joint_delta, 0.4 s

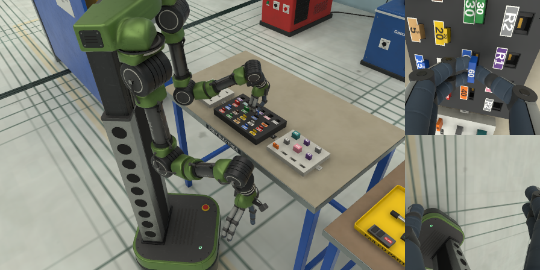R joints 31 -2 122 14 -110 98, 379 -445 77, -14 -44 -89, -57 -70 43, 126, tips 0 -75 146, 12 74 147, -12 74 147. L joints -6 -4 123 -23 -98 -138, 436 210 74, -11 -11 -99, 71 68 -16, 2, tips 0 9 143, 12 -10 146, -12 -10 146. Torso joints 685. Base. Camera 394 -1098 1080, -13 74 -66, 99 11 -7

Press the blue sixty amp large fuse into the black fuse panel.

Ri500500500m500500500 L494493491492515509498t500465475i500531481m500531480 B500500500
